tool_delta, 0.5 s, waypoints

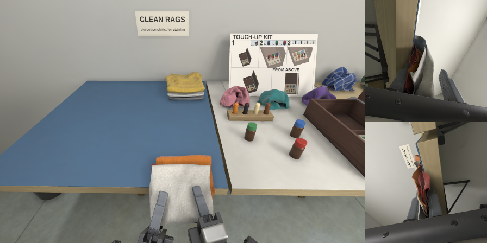R 36 409 267, -24 -13 96, 0 99 14, 10. L -45 398 249, 24 -52 82, 0 -84 -54, 54. Base. Head 0 35. Camera 472, 0 57 82, 100 0 0

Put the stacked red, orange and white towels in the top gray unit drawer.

R500500500500500500495 L502499508519500495496 B500500500
